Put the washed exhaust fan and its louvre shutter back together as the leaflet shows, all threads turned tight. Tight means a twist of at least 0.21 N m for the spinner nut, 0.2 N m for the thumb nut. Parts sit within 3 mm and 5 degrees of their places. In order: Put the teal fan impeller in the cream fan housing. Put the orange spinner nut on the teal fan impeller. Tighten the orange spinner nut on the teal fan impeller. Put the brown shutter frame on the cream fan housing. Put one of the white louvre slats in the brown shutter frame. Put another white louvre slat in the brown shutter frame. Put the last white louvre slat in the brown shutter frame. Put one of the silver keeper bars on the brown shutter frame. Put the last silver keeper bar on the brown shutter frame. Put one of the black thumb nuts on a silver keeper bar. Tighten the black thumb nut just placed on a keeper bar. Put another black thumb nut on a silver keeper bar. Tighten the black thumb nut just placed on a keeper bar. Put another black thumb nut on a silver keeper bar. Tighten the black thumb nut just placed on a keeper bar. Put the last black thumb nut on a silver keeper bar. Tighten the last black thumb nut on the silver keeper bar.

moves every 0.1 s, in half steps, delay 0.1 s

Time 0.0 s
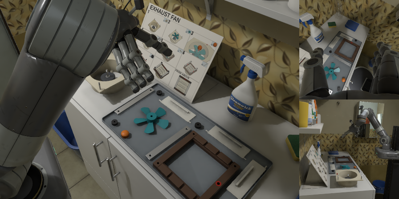C545 R501608396567562460459486410152t500408676i530590678m500590678r470590678e473542330

hold
R502500499
R503500497 B500500502
R502500496500502500500 B500500505
R502500496 B500500508
R503500495 B500500510
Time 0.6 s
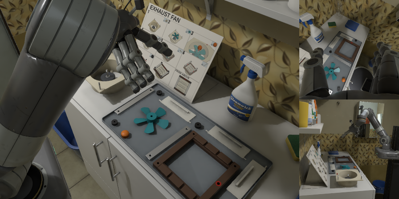C545 R500608396567562460460486410152t500408676i530590678m500590678r470590678e473542330

R508500491500502500500 B500500512
R510500487500504500500 B500500514
R513500484500506500500 B500500516
R515498483500506500500 B500500517
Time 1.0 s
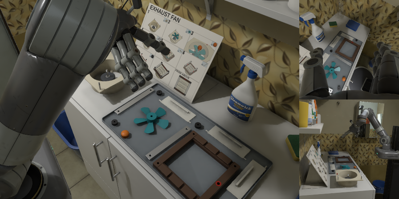C545 R499608398568562462461486409152t500408676i530590678m500590678r470590678e473542331

R516498479500506500500 B500500519
R520500476500506500500 B500500520
R521500475500508500500 B500500521
R523500474500508500500 B500500522
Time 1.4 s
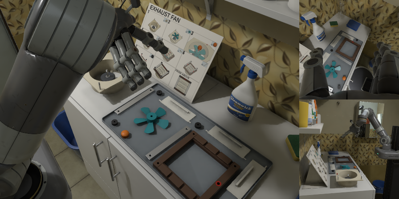C545 R498608399568563463462486408152t500408676i530590678m500590678r470590678e472542331

R521500472500508500500 B500500523
R523500471499508498500 B500500524
R526500471499508498500 B500500523
R526500471500510500500e506504479 B500500523
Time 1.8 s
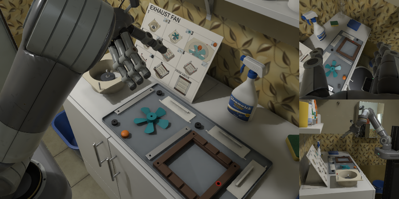C545 R498608400569562463463486408152t500408676i530590678m500590678r470590678e472542332

R526500469500510500500e508504478 B500500523
R526500469500510500500 B500500522
R525500470500510500500 B500500521
R523500471500508500500 B500500520
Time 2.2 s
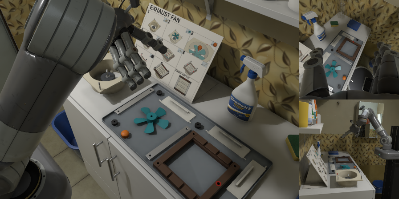C545 R498608400569563463463486408152t500408676i530590678m500590678r470590678e472543331

R523500474499508498500 B500500519
R523500474499508498500 B500500518
R521498475500508500500 B500500516
R520500476500508500500 B500500514
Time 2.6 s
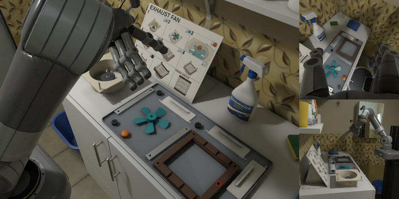C545 R498608399569562462462486408152t500408676i530590678m500590678r470590678e471543331

R518500478500506500500 B500500512
R515500483500504500500 B500500509
R513500484500504500500 B500500507
R511500486500504500500 B500500505
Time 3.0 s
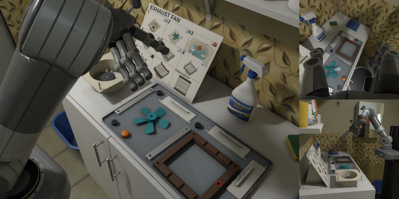C545 R499608398568563462461487409152t500408676i530590678m500590678r470590678e471543330

R508500491500504500500
R502500493 B501500501
R495500491 B504500500
R491500486 B507500500
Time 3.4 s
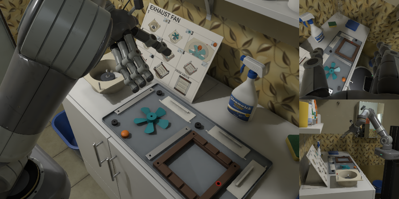C545 R500608397567563461460487409152t500408676i530590678m500590678r470590678e471543329

R492500483 B510500500
R489500483e501502489 B511500500
R489500486 B510500499
R490500488 B508500499
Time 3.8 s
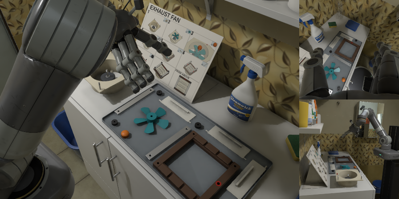C545 R500608396568563461460487409152t500408676i530590678m500590678r470590678e474543329

R494498492 B505500500
hold
hold
hold
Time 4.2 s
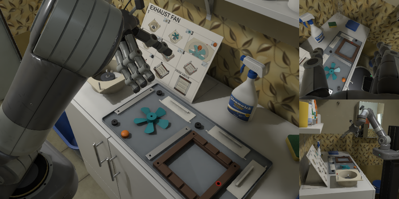C545 R501608397568563461460487409152t500408676i530590678m500590678r470590678e475542329

R502510493500492510500t500508500i500492500m500492500r500492500
R506524485498482520500t500512500i500488500m500488500r500488500
R508530478497478525500i500489500m500489500r500489500
R506530479500476526500t500509499i500490499m500490499r500490499
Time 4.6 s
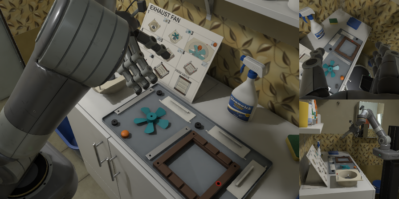C545 R501611394564569466470482406141t500416677i530581679m500581679r470581679e480548322

R505532481500474526500t500507499i500489499m500489499r500489499
R508532478500474523500t500507500i500489500m500489500r500489500
R508532478500472523500t500507500i500488500m500488500r500488500
R506530479502472522500t500507500i500494500m500494500r500494500
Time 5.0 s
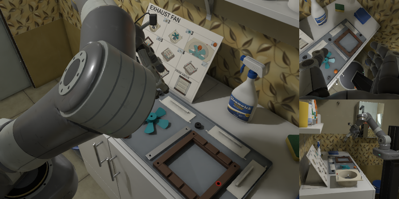C545 R503619390556580478493479403120t500425676i530568678m500568678r470568678e487559307

R506532479502472522500t500508500i500495500m500495500r500495500
R506532479504470520500t500508499i500497500m500497500r500497500
R506532479505470519500t500499500i500498500m500498500r500498500e517572435
R506532479505470519500t500507501i500493500m500493500r500493500
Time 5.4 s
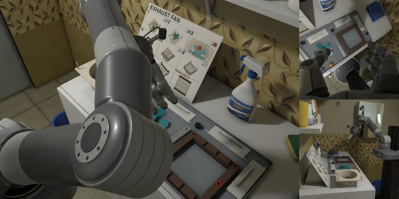C545 R504626386546588492519482404105t500433676i530562678m500562678r470562678e491573293

R508532481505470516500t500504500i500499500m500499500r500499500
R506532479507470515500t500508500i500496500m500496500r500496500
R506530479507470515500t500502499i500502500m500502500r500502500
R506526482507474512500i500502500m500502500r500502500
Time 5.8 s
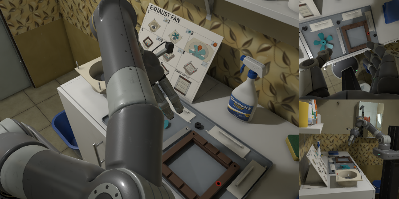C545 R505633382535594506543490410097t500438676i530558678m500558678r470558678e491588280

R506522488505480509500
R502516490504486505500
R501508494503492503500
hold
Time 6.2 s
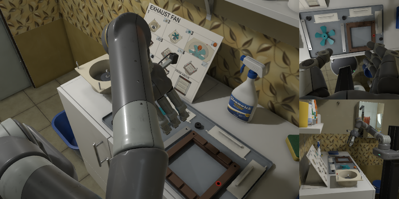C545 R506637379528595514556496417099t500437676i530560678m500560678r470560678e489596274

hold
hold
R496502527498504510500t500509500i500492500m500492500r500492500
R494508556497508518500t500513500i500488500m500488500r500488500e548492569
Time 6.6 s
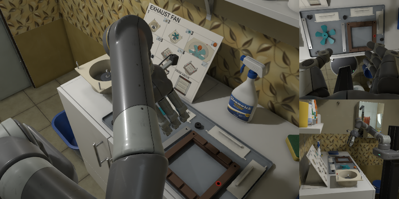C545 R506637380527595514556496417099t500437676i530560678m500560678r470560678e491595277

R491520582495512519500i500488500m500488500r500488500e561500592
R486530588497514518500i500488500m500488500r500488500e561510600
R482544586500514513500t500506500i500488500m500488500r500488500
R486558581503514507500t500510500i500488500m500488500r500488500
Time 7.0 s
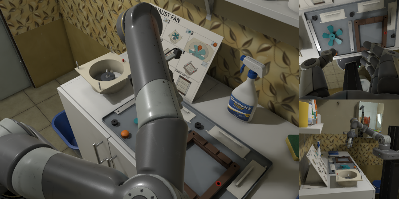C545 R503641395515598509549501413076t500449676i530548678m500548678r470548678e501595292

R488570574504512505500t500511500i500495500m500495500r500495500
R489576566501510504500t500511500i500495500m500495500r500495500e532552564
R489582560499510506500t500503500
R492584553499508506500t500503500
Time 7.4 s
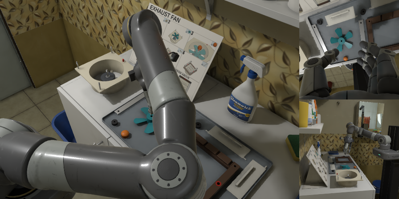C545 R500658413510599508539503408055t500460676i530537678m500537678r470537678e511607313

R493578539499506506500t500503500
R494570528500504503500t500508498i500496499m500496499r500496499
R497556515501502502500t500502500i500499500m500499500r500499500e504538515
R498540507e503536503
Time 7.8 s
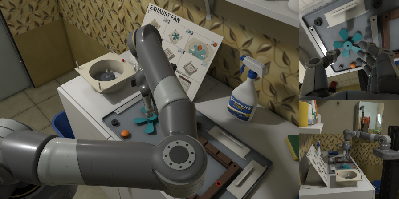C545 R498675421506600506535503406047t500464675i530534678m500534678r470534678e513615321

R501518502i500502500m500502500r500502500
R500504500500500500500i500501500m500501500r500501500
hold
hold
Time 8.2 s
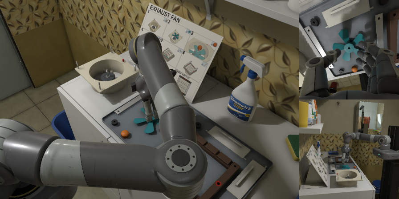C545 R499679422506600506535504406049t500463676i530535678m500535678r470535678e513618321

R499520498
R499540498
R499546498
R499540498
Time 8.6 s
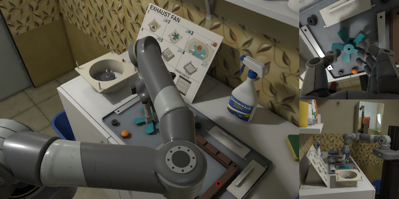C545 R498685421506600506535504406049t500463676i530535678m500535678r470535678e513621320

R499528498502500499500
R498518501
R500512500
R500508500
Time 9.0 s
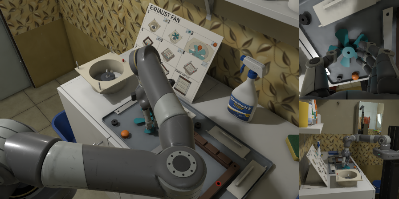C545 R498690421506600507535504406049t500463676i530535678m500535678r470535678e513624320

hold
Rt500504500i500496500m500496500r500497501
Rt500505500i500495500m500495500r500496501
hold
